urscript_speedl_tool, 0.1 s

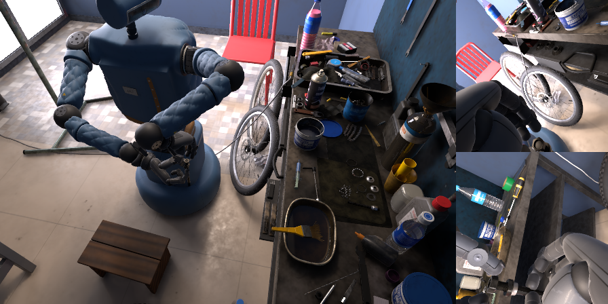R -135 791 590, 97 -3 23, 22 44 -87, 0, tips 18 36 108, 24 52 109, 6 45 63, -14 43 56. L -139 729 589, -1 100 0, -51 0 -86, 24, tips 17 -27 123, 25 -67 124, 6 -67 125, -13 -40 66. Camera 876, 0 76 65, 100 0 0

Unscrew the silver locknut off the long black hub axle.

speedl(in_tool([0.000, 0.000, 0.000, 0.00, 0.00, 0.00]), a=5) # right
rq_move(255) # right
set_thumb([0.000, 0.000, 0.000]) # right
set_index([0.000, 0.000, 0.000]) # right
set_middle([0.000, 0.000, 0.000]) # right
set_ring([0.000, 0.000, 0.000]) # right
speedl(in_tool([0.001, -0.004, -0.004, -0.01, 0.10, -0.06]), a=5) # left
rq_move(205) # left
set_thumb([0.000, -0.044, 0.000]) # left
set_index([-0.003, 0.047, -0.001]) # left
set_middle([0.000, 0.048, 0.001]) # left
set_ring([0.000, 0.000, 0.000]) # left
